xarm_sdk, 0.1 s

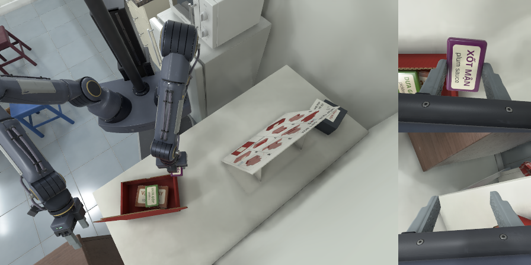R 610 -243 171, 62 -2 -78, -78 -7 -62, 70. L 432 114 110, 0 0 -100, 16 99 0, 49. Base. Camera 670 210 920, -41 3 -91, 21 97 -6
right.set_servo_cartesian([610.3, -243.2, 171.1, -141.6, -3.2, -87.6])
right.set_gripper_position(543)
left.set_servo_cartesian([432.2, 114.3, 110.0, 179.7, 0.1, 170.9])
left.set_gripper_position(377)
base.move(0.0, 0.0, 0.0)

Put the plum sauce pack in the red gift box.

right.set_servo_cartesian([610.4, -243.2, 171.0, -141.6, -3.3, -87.5])
left.set_servo_cartesian([456.0, 67.6, 110.3, 179.7, 0.0, 172.4])
left.set_gripper_position(300)
base.move(0.0, -0.1, 0.0)
